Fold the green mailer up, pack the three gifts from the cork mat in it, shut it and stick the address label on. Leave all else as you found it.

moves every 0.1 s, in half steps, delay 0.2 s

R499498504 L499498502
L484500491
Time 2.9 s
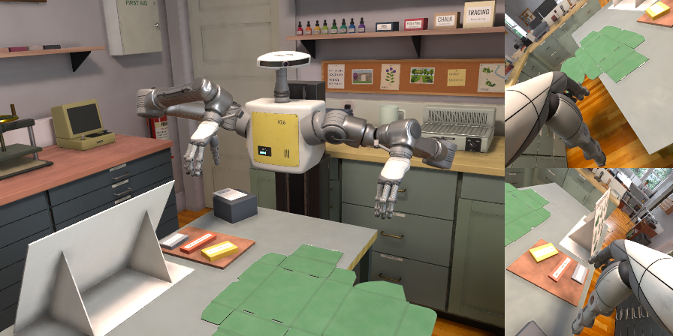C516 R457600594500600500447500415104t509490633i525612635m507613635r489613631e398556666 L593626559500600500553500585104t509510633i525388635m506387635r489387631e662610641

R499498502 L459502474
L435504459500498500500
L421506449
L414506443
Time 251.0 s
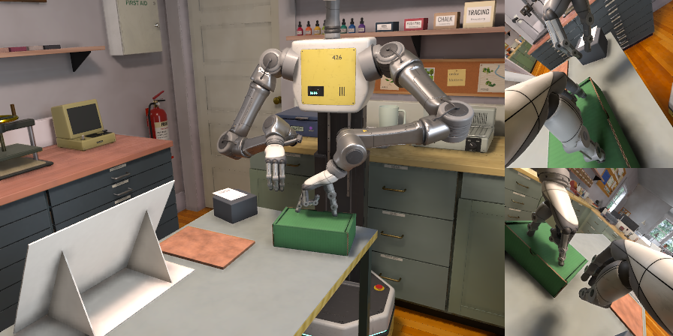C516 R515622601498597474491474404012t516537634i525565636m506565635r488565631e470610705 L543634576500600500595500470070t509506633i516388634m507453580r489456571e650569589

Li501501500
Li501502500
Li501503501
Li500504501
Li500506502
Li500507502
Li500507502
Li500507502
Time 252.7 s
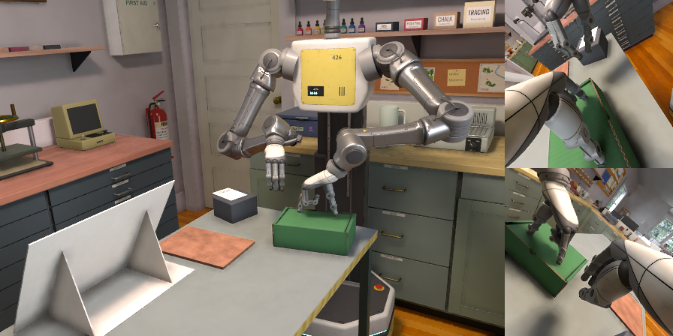C516 R515622601498597474491474404012t516537634i525565636m506565635r488565631e470610705 L543634576499600500595501470070t509510633i517396636m507453580r489456571e650570589

Rt500498501i500502501 Li500504500
Rt498489502i499514503m499494496r500496497 Li500503500
Rt496476503i498527503m499481474r500481482 L502502501
Rt494463500i496535500m500481456r501475459
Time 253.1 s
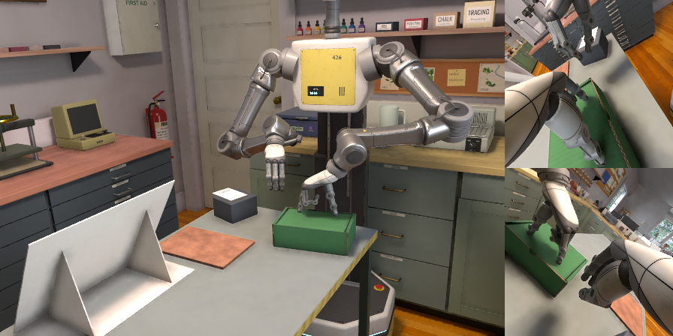C516 R515622601498597474491474404013t516536634i525566636m506565635r488565631e470610705 L543634576499600500595501470069t509510633i517397636m507453580r489456571e650570589

Rt495468498i493532496m501491455r501484448 Li500504501
Rt496476496i494521496m501500474r501496463 Li500505501
Ri495510497m501501490
Ri498503499m500501496r500501495
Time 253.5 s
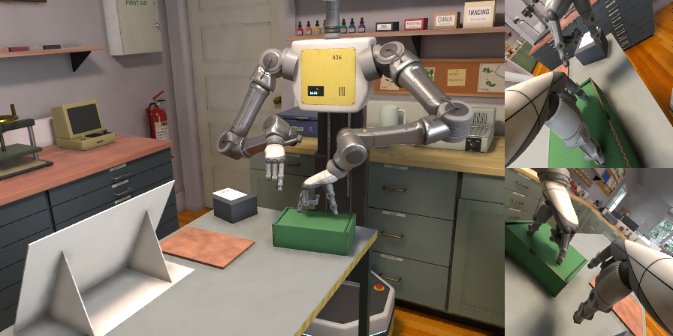C516 R515622601498597474491474404061t510498635i519606636m506545587r489540583e470610705 L543634576499600500595501470070t509510633i517396636m507453580r489456571e650570589

Rm500501497r500502496 Li500505501
Li500506501
hold
hold
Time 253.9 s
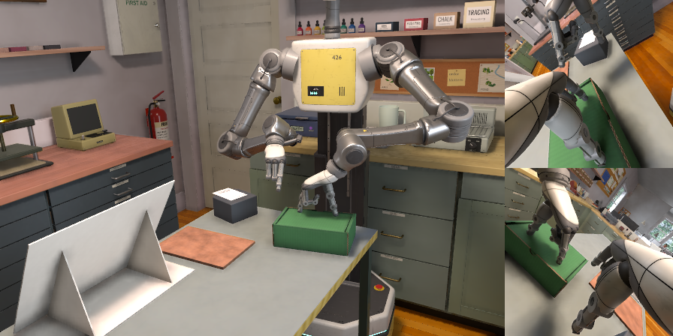C516 R515622601498597474491474404073t509490633i516612634m506547581r489543572e470610705 L543634576499600500595501470069t509510633i517396636m507453580r489456571e650570589

R488494505t501506501i500497501 L509474498
R477490508t501509501i500494501 L516446494501498498500
R465486513t502511501i500490501e468482510 L520440489501488498500i500494499
R458482515t502511500i500490500e460476518 L520452487503476497500i500488498
R450480517494492498500t502510500i500490500e451470536 L521468485503468497500i500488498
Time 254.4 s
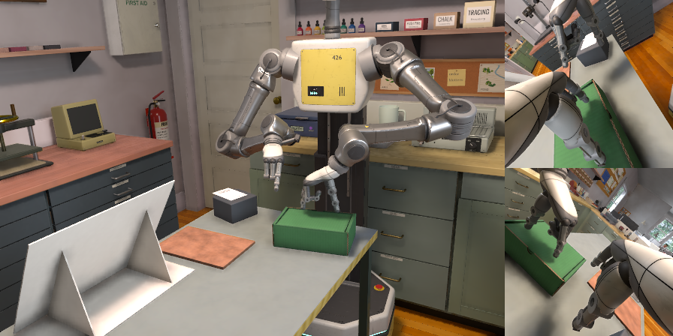C516 R513621601498597474491474404069t509493634i516610635m506547580r489544571e468610707 L544630576500600500595501470067t509510633i517401637m507453580r489456571e652567588

R443480519488484497500t502510500i500490500 L522478481503464497500i500493498
R438480522485480494500t502510500i500489500 L522484479503464497500
R438478522485480494500t502510500i500489500 L522486479503464497500
R438478520485480494500t502509500i500489500 L522490479503462497500
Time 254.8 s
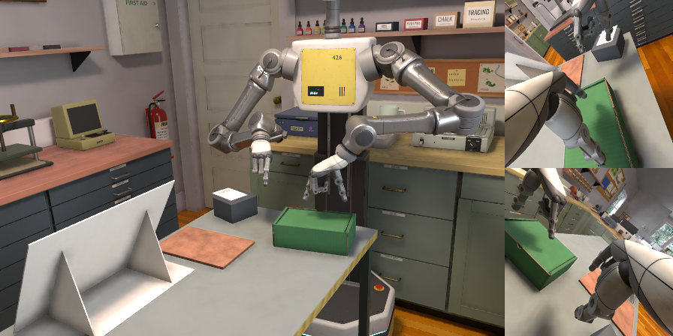C516 R502617605501595470496470405047t512508634i516595636m506547580r489544571e458604715 L549621572501600503600499491073t509510633i517390635m507453580r489456571e658564589

R438478520483480495500t502509500i500489500 L523492477503462497500
R438480520483480495500t501508500i500489500 L523494477505464497500
R442482523483480493500t501507500i500494500 L521492477503464497500
R442488530485480494500t501503500 L521494477503464497500
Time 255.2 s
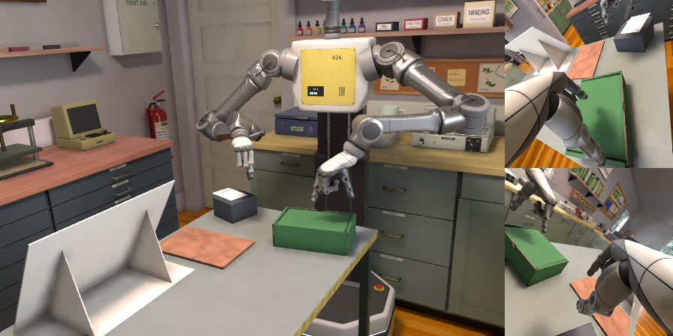C516 R489612608509591460509460409028t514520634i516581636m507547580r489544571e445591730 L554619567503600506598496519072t509510633i517392636m507453580r489456571e662565591

R444494536485478494500t500502499i500493498m500500499r500500499 L523494477503464497500
R449500542483478495500t500499500i500497500m501500500r500499500 L523492475502464499500
R454506547483480495500t500502500m500500501r500500501 L523494475503464497500
R459512551485480494500t500504500i500498500m499500500r499500500 L523494475503464497500
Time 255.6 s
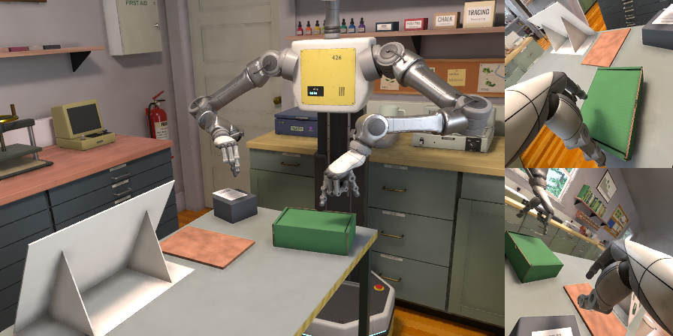C516 R477610614520586453521449416019t515526634i517574635m507547580r489544571e436575742 L558618562503599510589493544072t509510633i517392636m507453580r489456571e665566593

R463516552485480494500t501512498i501489497m500500497r500501497 L522492475503464497500
R463516552483478493500t500501500i499500500m500501500r500500499 L522494475503462497500
R463518552485478494500m500500501r500500501 L521494477503464497500
R462518554485478494500 L519494476503464497500
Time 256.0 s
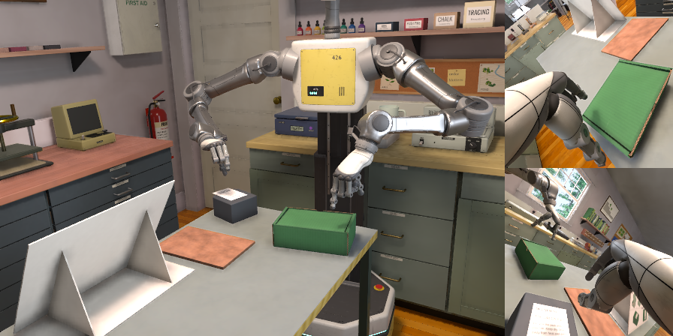C516 R468612624530579446531439427012t515530634i517569635m506547579r489544571e431560750 L563616556501599514574490566072t509510633i517392636m507453580r489456571e666568594

R465516552485478494500i500502500r500500501 L519494478503468497500
R465516551485478496500i500501500 L514496487501480498500
R468516549487480496500
R473516546491484495500 L502498501
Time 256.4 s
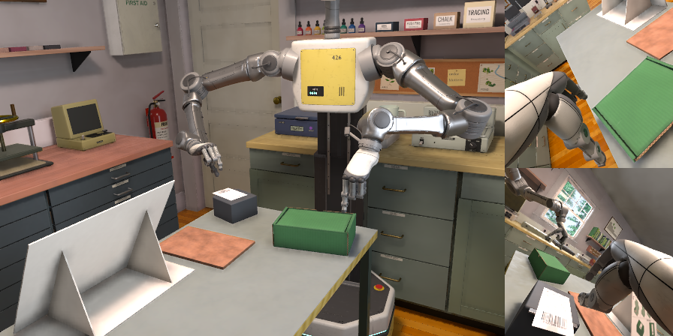C516 R461615634541572443537430439014t515529634i516572636m507547580r489544571e429552750 L566616551500599516556487582072t509510633i517392636m507453580r489456571e665569594

R477514539493488496500 Le495492495
R480512534
R484508529
R487506525
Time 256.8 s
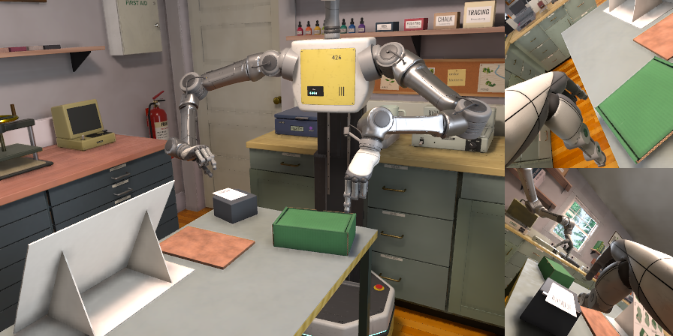C516 R453618645550565443542424451015t515528634i516572635m507547580r489544571e428552749 L567615550499599516551486585072t509510633i517392636m507453580r489456571e665569594

R488504520
R495502511
hold
hold
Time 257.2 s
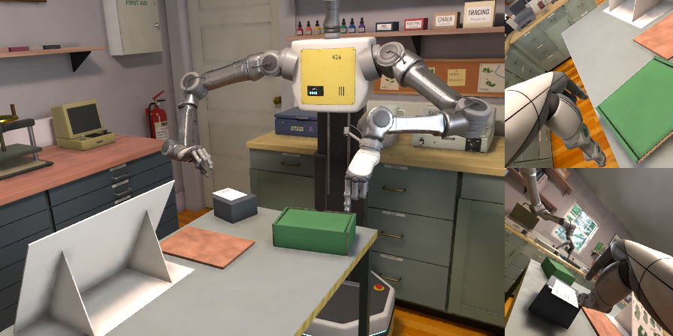C516 R449620650551564443542423452015t515528634i516572635m507547580r489544571e429551751 L567615550499599516551486585072t509510633i517392636m507453580r489456571e665568594

hold
hold
hold
R504498501 L504498501
hold
R504498501
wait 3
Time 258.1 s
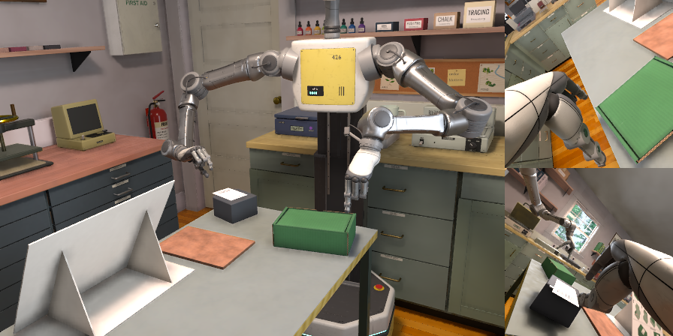C516 R449620651551564443542423452015t515528634i516572635m507547580r489544571e429551751 L567615550499599516551486585072t509510633i517392636m507453580r489456571e665568594

Li501496499m500500504r500501501
Li504496499m499499522r500502514
Li506496499m498477544r499492540
Li507498500m499443548r498452557
Lm501439531r498433545
Lr501441519
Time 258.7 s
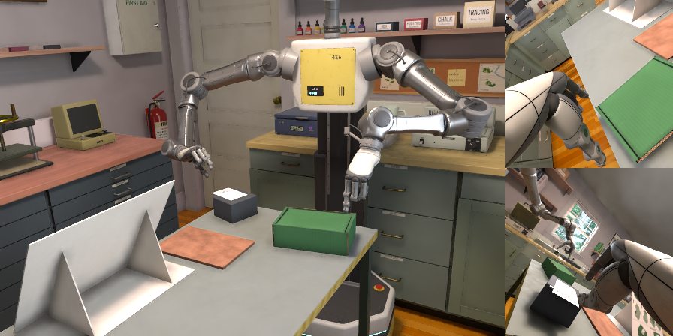C516 R449620651551564443542423452015t515528634i516572635m507547580r489544571e429551751 L567615550499599516551486585077t509510633i521391636m505443615r488456599e665568594

Lm501482500
Lm500494500r501489498
R504502499
R513524491
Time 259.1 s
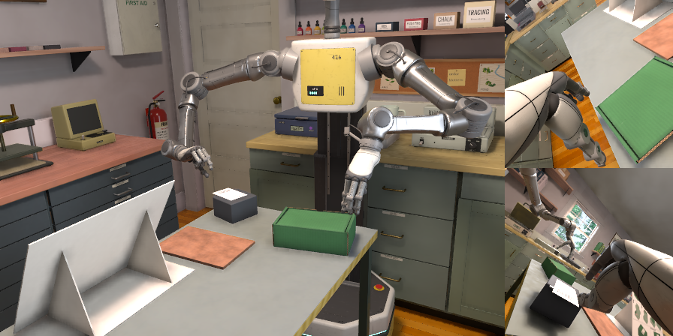C516 R449620651551564443542423452015t515528634i516572635m507547580r489544571e429551751 L567615550499599516551486585104t509510633i525388635m506389635r489390632e665568594

R519550483
R526562474
R532558467
R537540465
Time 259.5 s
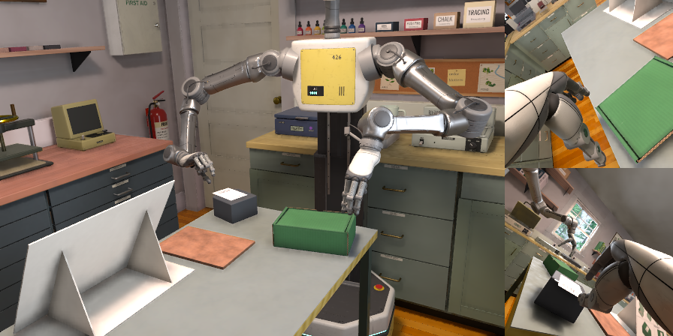C516 R452628648551564443542423452015t515528634i516572635m507547580r489544571e430557749 L567615550499599516551486585104t509510633i525388635m506387635r488387631e665568594

R537518465
R531504469
R525500478
R513496489
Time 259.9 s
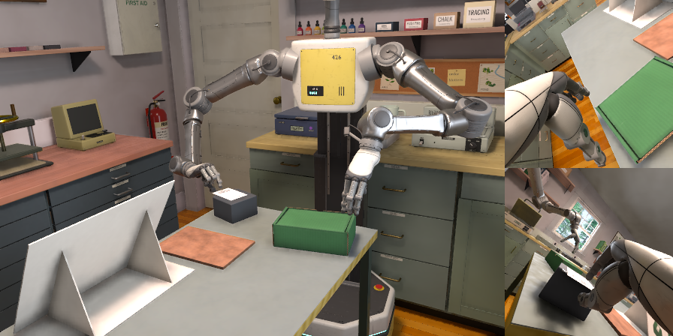C516 R459635640552564443542423452015t515528634i516572635m507547580r489544571e432567743 L567615550499599516551486585104t509510633i525388635m506387635r488387631e665568594

R505496497
hold
Rt500501500i500498500
Rt501504500i500495500
Ri500495500
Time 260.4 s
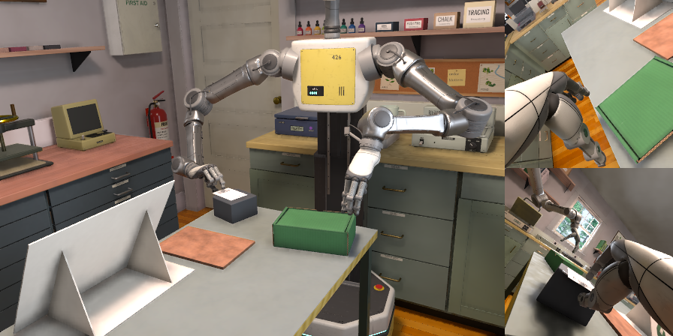C516 R461635638551564443542423452015t515528634i516572635m507547580r489544571e432568742 L567615550499599516551486585104t509510633i525388635m506387635r488387631e665568594

Rt500504500i500495500
Rt500503500i500494500
Rt501503500i501494500
Rt501503500i501494500
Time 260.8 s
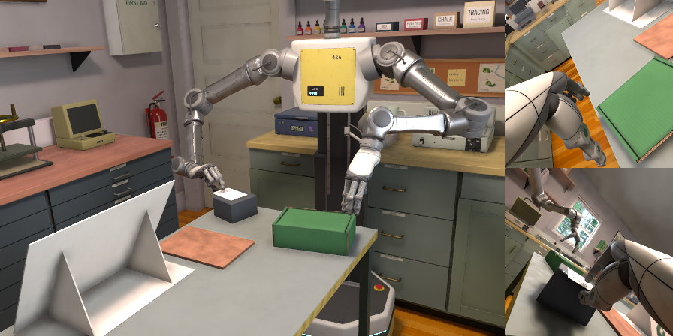C516 R461635638551564443542423452008t516533634i517567636m507547580r489544571e432568742 L567615550499599516551486585104t509510633i525388635m506387635r488387631e665568594

Rt501503500i501494500
Rt500503500i500494500
Rt500503500i500495499
Rt500504500i500499499
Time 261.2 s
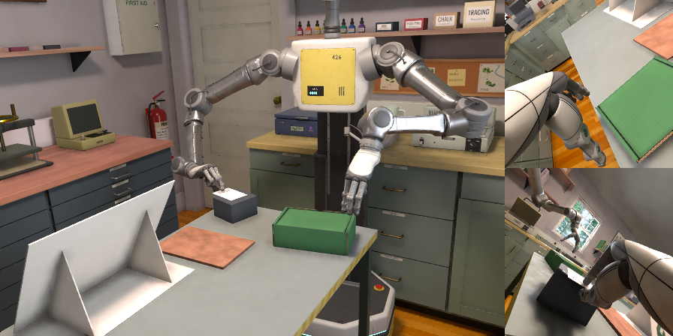C516 R461635638551564443542423452001t516536634i518560636m506547580r489544571e432568742 L567615550499599516551486585104t509510633i525388635m506387635r488387631e665568594

hold
Rt501505500
Rt501504500
Rt501505498i501494498m500500499r500500499
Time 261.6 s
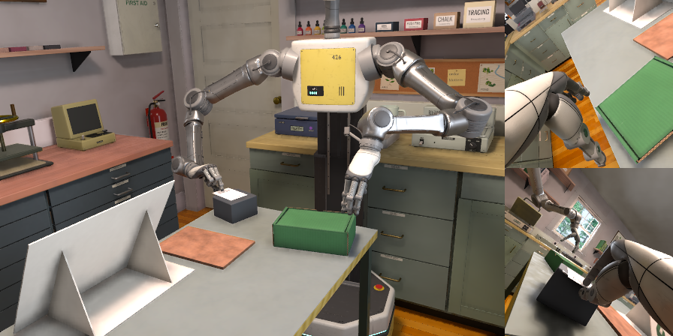C516 R461635638551564443542423452000t516538635i518559636m506547580r489544571e432568742 L567615550499599516551486585104t509510633i525388635m506387635r488387631e665568594

R504498499t501510496i502489496m500500497r500500497
Rt501514495i503485494m500500496
Rt501510497i502490496r500500497e514524510
Rt500506498i501494498m500500497r500500497e528546520
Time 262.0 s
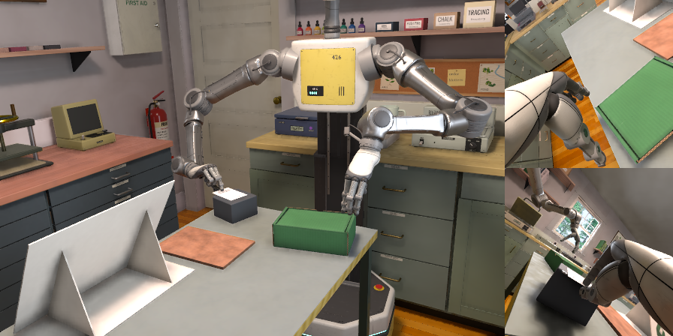C516 R461635638551564443542423452000t517539634i518557635m506547578r489544569e432568742 L567615550499599516551486585104t509510633i525388635m506387635r488387631e665568594

Rt500505499m500500497r500500497e535556522
Rt500507498i501493498m500500497r500501497e538556519
Rt500508498i501491497m500500497e541558516
Rt500510497i501491497r500501498e542558512
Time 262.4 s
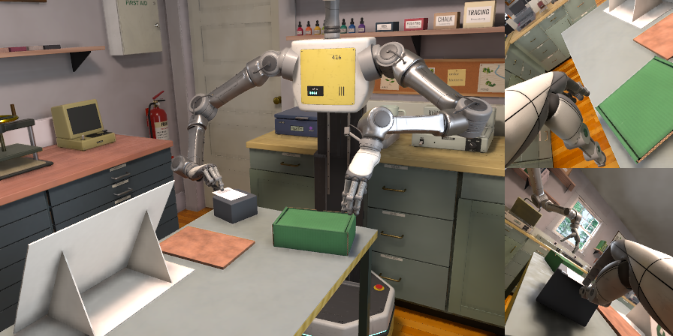C516 R461635638551564443543423452000t517539634i518557635m507547574r489544566e437575746 L567615550499599516551486585104t509510633i525388635m506387635r488387631e665568594

Rt501511496i502489496m500501497r500501498e545560508
R504500501t501512496r500501498e547558503 Lt500497501i500501500m500501500r500501500
R504488499t501513496i502487495m500501497r500501498e531534502 Lt501493501i500504501m500505500r500505500
R507472496t501512496r500501498e508506502 Lt501490501i500507500m500508500r500508500
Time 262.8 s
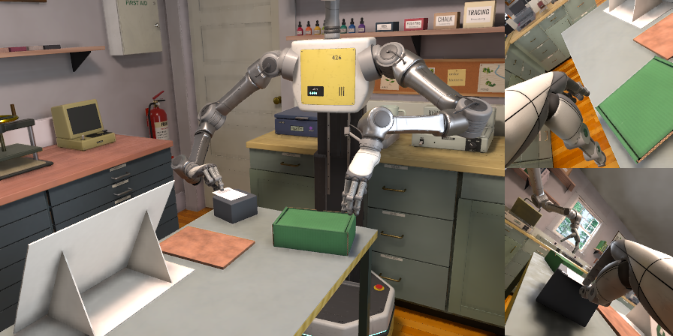C516 R461635638551564443543423452000t517540634i518557635m507548571r489545563e446587749 L567615550499599516551486585104t509510633i525388635m506387635r488387631e665568594

R512456493t501512496e493490504 Lt502489500i500509500m500510500r500510500
R513444491t500511496m500500499 Lt502491500i500510500m500511500r500510500
R513430489t500511496 Lt501491500i500510500m500511500r500511500
R516422488t500510496r500500499 Lt502491500i500511500m500511500r500511500
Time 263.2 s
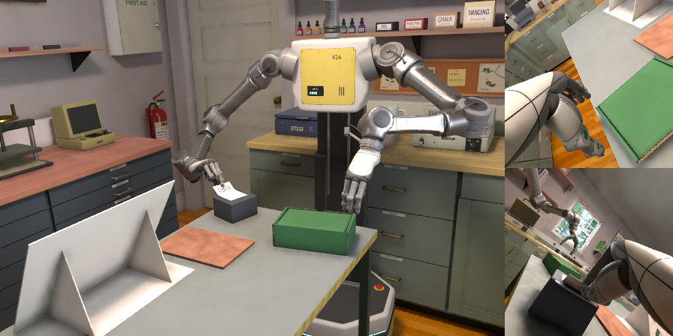C516 R462628636551564443543424452000t517543633i518555635m507548569r489546561e449589751 L567615550499599516551486585085t511498634i525398636m506396635r488396631e665568594

R522418479t500510497 Lt502490500i500511500m500511500r500511500
R530418467t500510497i502488495 Lt502491500i500510500m500511500r500511500
R543440450498504499500t500510497 Lt502491500i500510500m500511500r500511500
R555470438498512499500t500510497 Lt501491500i500511500m500511500r500511500
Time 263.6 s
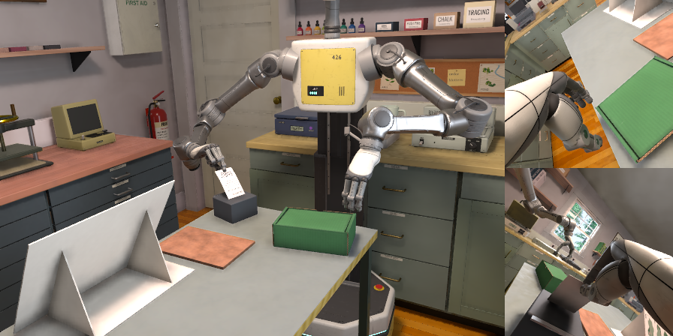C516 R466612632551565443543424451000t517543633i518555635m507548568r489546560e444583753 L567615550499599516551486585060t512487634i525411636m506411635r488410631e665568594

R562490434496524499500t500510496 Lt501491500i500511500m500511500r500511500
R563498439496534499500t500510496 Lt502491500i500511500m500511500r500511500
R562500441496540499500t500510496 L503498503t502490500i500511500m500511500r500511500
R560500440496540501500t500510497 Lt502490500i500506500m500505500r500505500
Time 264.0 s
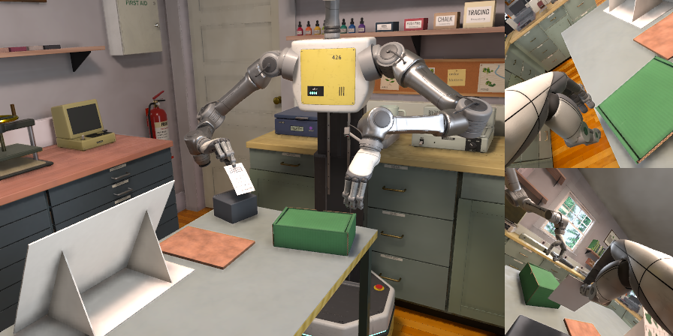C516 R477606619544564437537423448000t517543633i518555635m507548568r489546560e445586747 L567615550499599516551486585036t514476634i525424636m506424635r488424631e665568594

R561500438496540501500t500510497 Lt501491500i500506500m500505500r500505500
R561500438496542501500t500510497 Lt501497500m500503500r500503500
R561500438496542499500t500510496 Lm500501500
R561500438496540499500t500510496e588572437 Lt500495498i499504498m500502499
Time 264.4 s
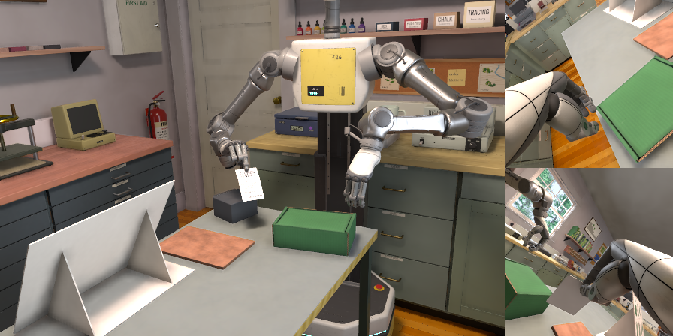C516 R488606605525562426520422441000t517543633i518555635m507548568r489546560e455599742 L567615550499599516551486585016t516465634i525433636m506433636r488433631e665568594

R561500436496540501500t500510497e601570428 Lt500498500i500500499m500501500
R561500436496540501500t500510497e621568424 Lt500496499i500502499m500502499
R561502436496540501500t500510497e642560423 Lt500493498i500504499m500502499
R563502437498540499500t500510496e643544419 Lt501489496i499507498m500503498
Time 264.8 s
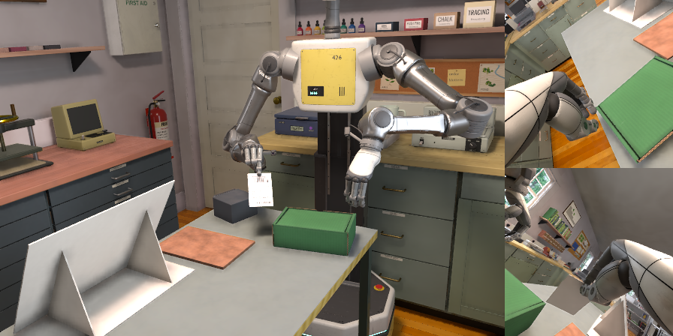C516 R498606592505560420504420440000t517543633i518554635m507548568r489546560e472613730 L567615550499599516551486585010t517462633i524437634m506435635r488434631e665568594

R567500438498540499500t500510496e620524413 Lt500491497m500503499
R569502440498538499500t499510497e586506408 Lt499507503i501495502m500498502
R577504449498526501500t499510497e540492409 Li501494502m500497502
R584506459t499510497e501482415
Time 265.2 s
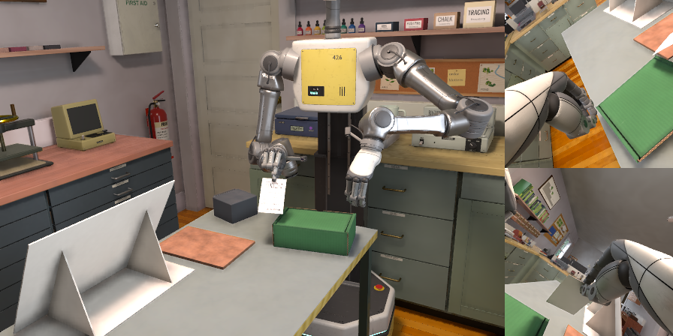C516 R512607577479558422485419444000t517543633i518555635m507548568r489546560e500623713 L568615550499599516551486585000t518454631i524442633m506438634r488434631e665568594

R585510470500502500500t499510496e493480428
R580516481t499510496e515486446 Lt500501500
R562530501t499510497
R541544524t499510497
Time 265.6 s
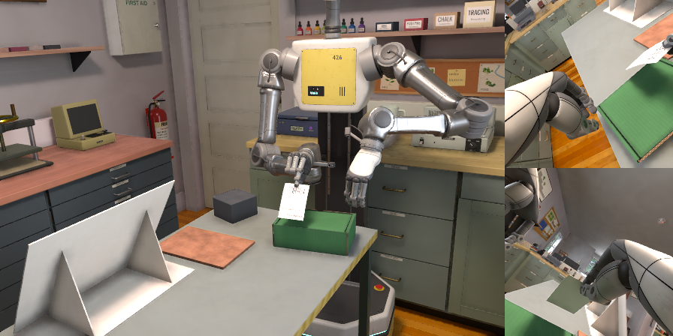C516 R529609568472557423480418446000t517543633i518555635m507548568r489546560e504620696 L568615550499599516551486585012t516463635i525436635m506435635r488434631e665568594

R523548536t499510497
R513548537t499510496
R508546531t499510496
R508540525t499510497
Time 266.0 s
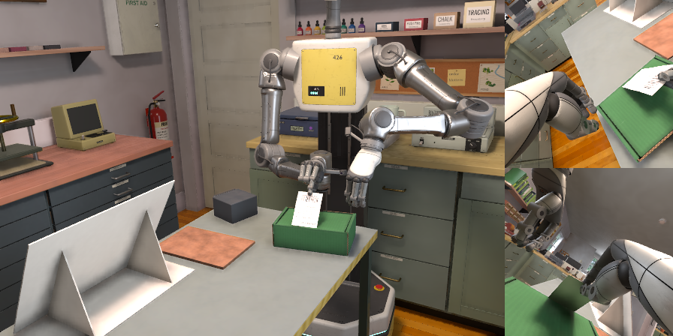C516 R537618572472557423480418446000t517543634i518555635m507548568r489546560e508621696 L568615550499599516551486585012t516463634i525436635m506435635r488434631e665568594

R505534518t499510497
R504530516t499510497
R503524513t499510497
R501518511t499510497
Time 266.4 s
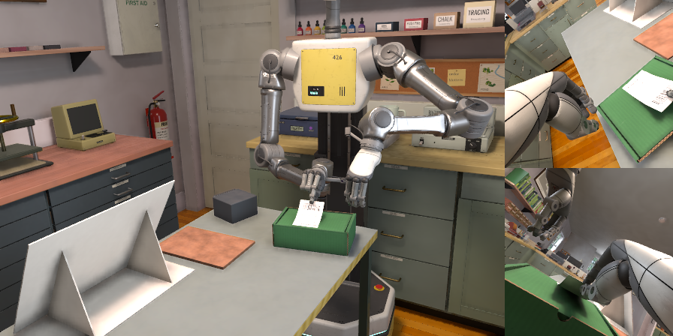C516 R539626576472558423480418446000t517543634i518555635m507548568r489546560e508622701 L568615550499599516551486585012t516463634i525436635m506435635r488434631e665568594

Rt499510496
R499502504t499510496
Rt499510496
Rt499510497
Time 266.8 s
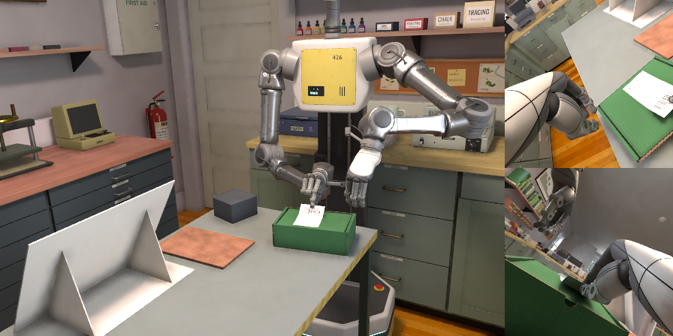C516 R540630578472558423480418446000t517543634i518555635m507548568r489546560e508622702 L568615550499599516551486585012t516463634i525436635m506435635r488434631e665568594

Rt499510497
Rt499510497
R497496503t499510496
R495496505t499510496 L497496503
Rt499510496
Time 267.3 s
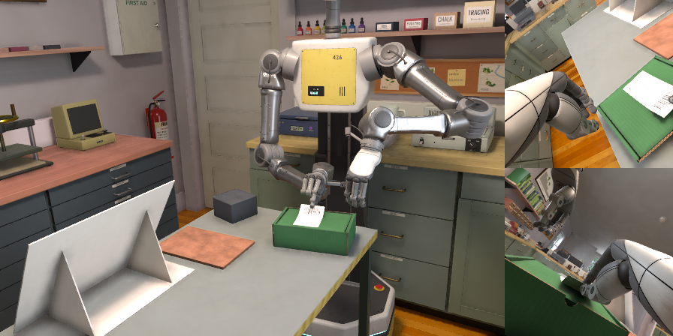C516 R540630578472558423480418446000t517543634i518555635m507548568r489546560e508622702 L568615550499599516551486585012t516463634i525436635m506435635r488434631e665568594

Rt499510497
Rt499510497 L497498503
Rt499510497
Rt499510496 L490500506
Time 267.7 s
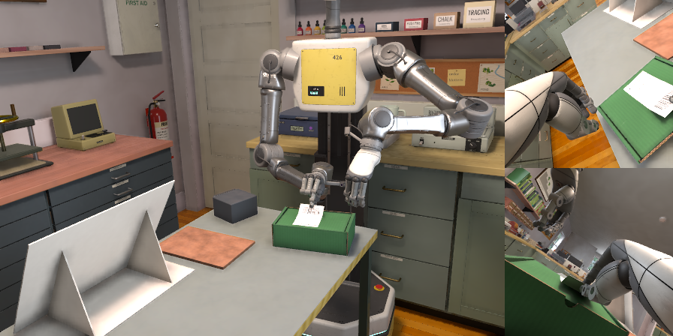C516 R539630578472558423480418446000t517543634i518555635m507548568r489546560e507622702 L567615550499599516551486585012t516463634i525436635m506435635r488434631e665568594

R501498504498502499500t499510496 L467506514
R500498506498504499500t499510496 L440514523
R500500506500504500500t499510497 L420520527
R500500508500504500500t499510497 L408522533
